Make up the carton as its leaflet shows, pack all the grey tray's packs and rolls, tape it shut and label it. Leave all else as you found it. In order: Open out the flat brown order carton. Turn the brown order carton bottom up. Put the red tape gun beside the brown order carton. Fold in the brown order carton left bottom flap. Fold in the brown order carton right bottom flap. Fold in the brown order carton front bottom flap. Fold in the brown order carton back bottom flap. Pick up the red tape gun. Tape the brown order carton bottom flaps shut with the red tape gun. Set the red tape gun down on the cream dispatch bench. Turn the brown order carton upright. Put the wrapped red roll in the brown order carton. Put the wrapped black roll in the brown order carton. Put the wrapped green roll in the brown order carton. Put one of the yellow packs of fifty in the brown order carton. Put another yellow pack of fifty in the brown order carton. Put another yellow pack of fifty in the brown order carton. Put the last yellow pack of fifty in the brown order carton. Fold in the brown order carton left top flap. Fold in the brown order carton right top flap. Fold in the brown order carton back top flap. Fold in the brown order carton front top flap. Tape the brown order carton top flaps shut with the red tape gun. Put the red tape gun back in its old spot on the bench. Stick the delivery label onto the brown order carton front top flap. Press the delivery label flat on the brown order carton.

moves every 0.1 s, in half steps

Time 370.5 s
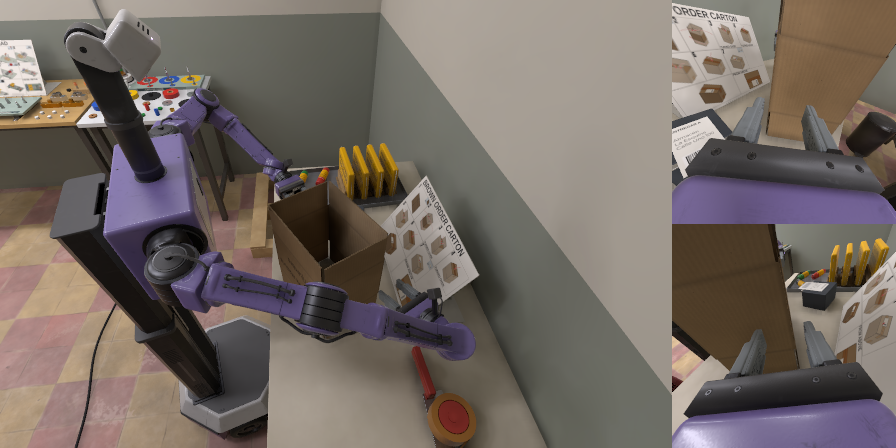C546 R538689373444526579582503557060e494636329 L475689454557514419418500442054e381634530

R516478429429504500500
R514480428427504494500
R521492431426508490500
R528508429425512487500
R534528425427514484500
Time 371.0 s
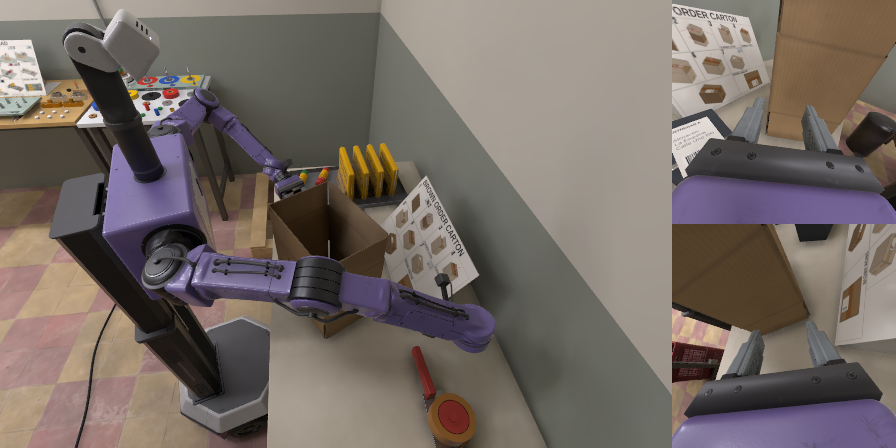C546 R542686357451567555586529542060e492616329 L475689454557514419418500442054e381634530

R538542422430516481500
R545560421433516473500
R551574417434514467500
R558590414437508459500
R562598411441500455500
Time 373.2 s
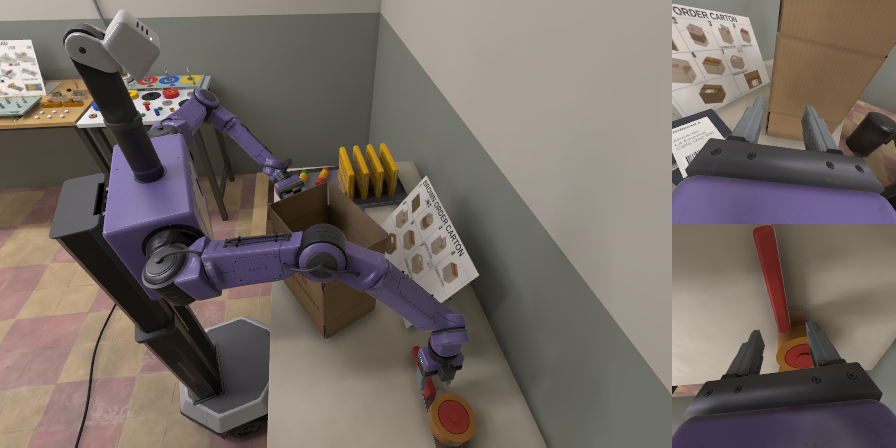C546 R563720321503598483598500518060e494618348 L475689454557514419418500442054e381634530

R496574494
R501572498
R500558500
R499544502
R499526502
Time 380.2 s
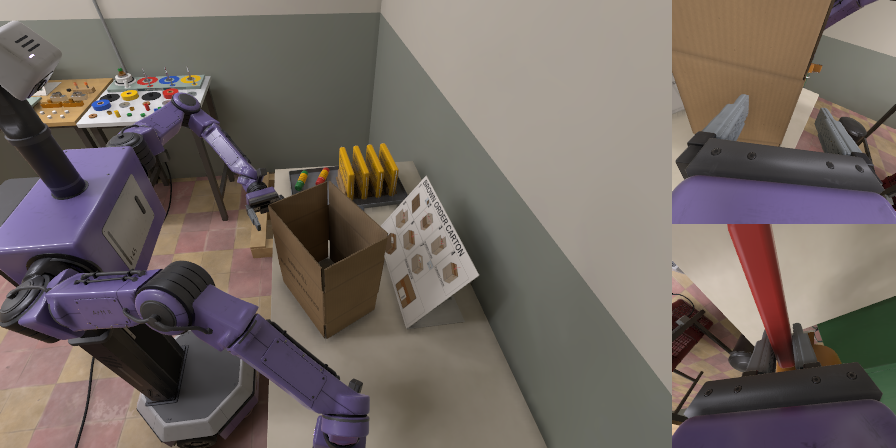C546 R500705282491599486598507480026e438608319 L455675427552509415415492447094e366632519

R508534632503532506500 L555384579481456508500
R508536630500534502500 L555386579481456508500
R511536628497536496500 L555388579481458510500
R510536630493538493500 L553388581480460514500
R510534630491540489500 L551388581479462520500
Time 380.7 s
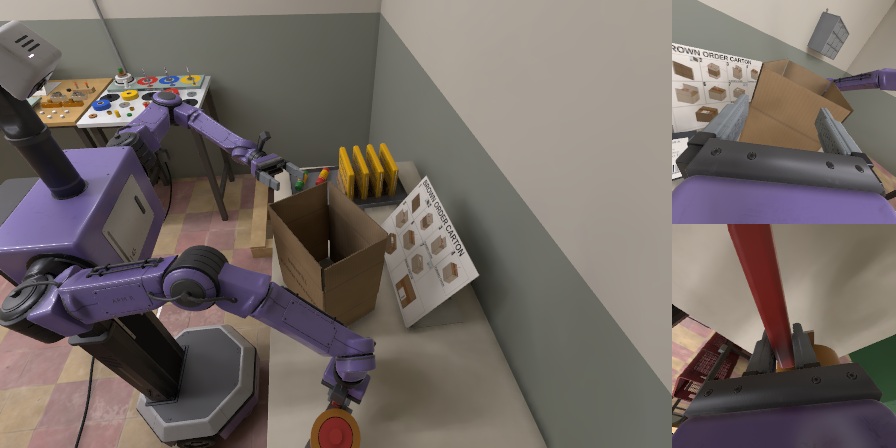C546 R503714313486598489588507453026e440616333 L468649445577503437439476424094e353632520

R511534628489538489500 L549386578477462525500
R513534626491528491500 L545384574474464533500
R511540610493516495500 L540388565473466543500
R506552567496508498500 L530402550471472555500
R501560526 L520418533470476561500
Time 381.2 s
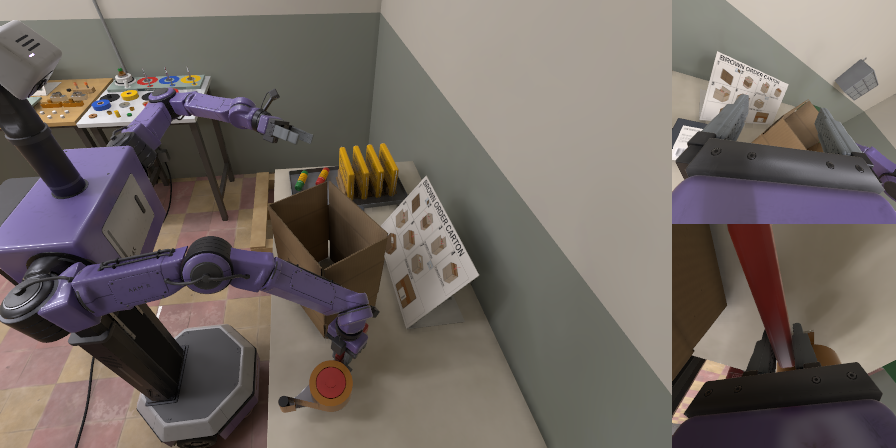C546 R505723339490599486577499436026e439626346 L479624461589518458473447420094e355627520

R500558500 L510436515474480567500
R499546494 L504452502479484570500
R498534496 L499466492487488573500
R498522500 L497480488493490574500e579414465
R498512500 L496490481501492575500
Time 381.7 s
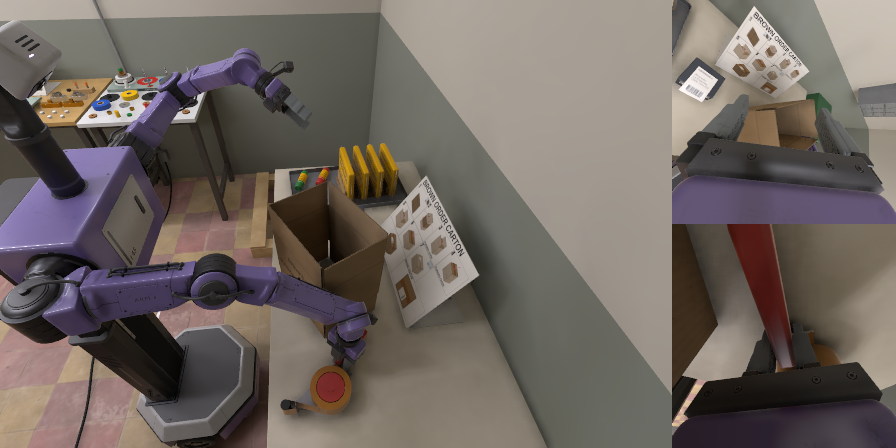C546 R505734339490599487577500436026e439636344 L480613462572559463518433428094e371613516

R500506498500500502526 L497500477507494575500
L497510471513498574500
L503522460516500568500
R498500500 L509536439514500554500
L514552417510500537500
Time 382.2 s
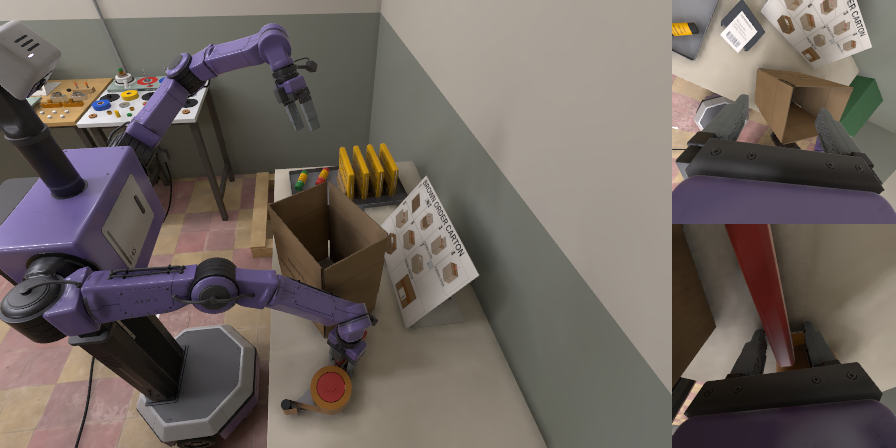C546 R505735339489599487577500436052e439638343 L481616454531591472551459424094e391594499

L516566399506500521500
L519572392
L528574389
L530564403
L522540438
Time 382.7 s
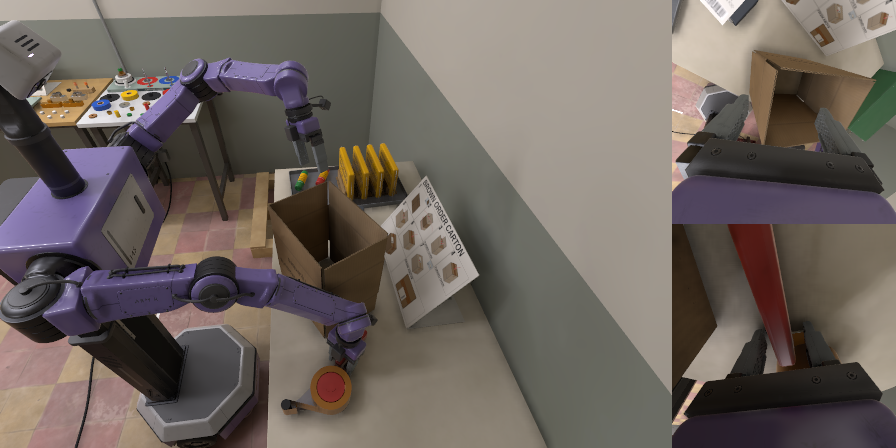C546 R505735339489599487577500436052e439638343 L486632430522594475554467423094e404595487

hold
hold
hold
hold
R502462498
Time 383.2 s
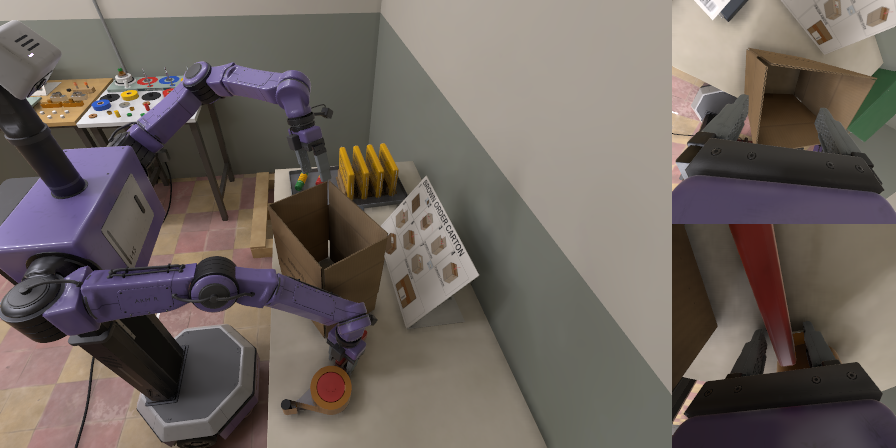C546 R505735339489598487577500436052e439638343 L487634427522594474554466423094e405596486

R504426498
R504396500
R498394504502496500500
R499410508522484499500
R500432514545472497500
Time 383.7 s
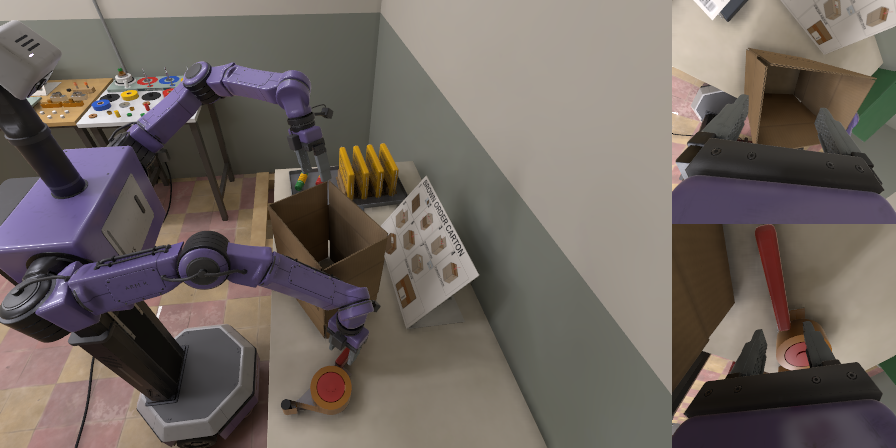C546 R505715340490599490579502439052e438619345 L487634427522594474554466423094e405596486

R504448517559464493500
R506450519564462488460e499442421
R506446519563464477460
R508444519560468469460
R508440519557472459480
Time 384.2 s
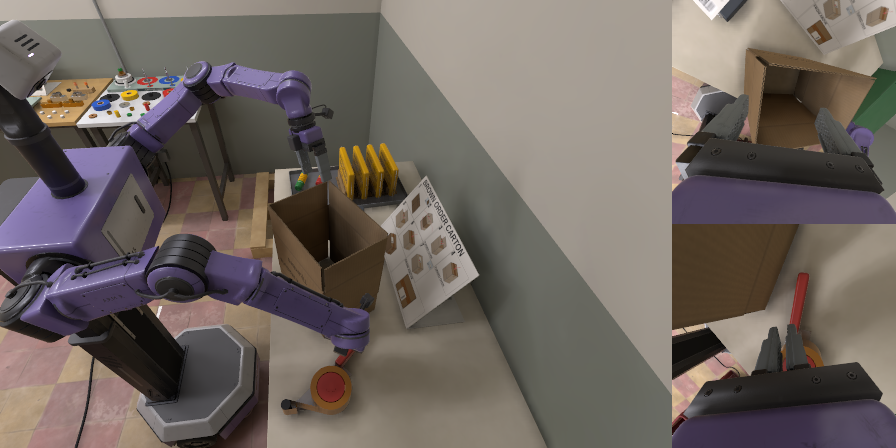C546 R507703344499594535594513468012e437604328 L487634427522594474554466423094e405596486

R510438517554476452500
R510434515547482447500
R513432512541488443500
R513430512531496441500
R513430510525504441500
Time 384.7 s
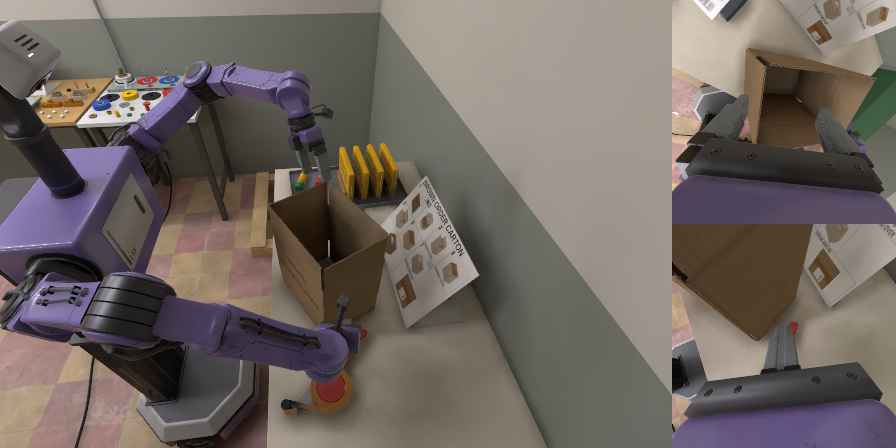C546 R509688347528569567596480480000e430596303 L487634427522594474554466423094e405596486

R513428508515514445500
R514428504508522451500
R514430502501530462500
R512434499493534475500
R510434497485540490500
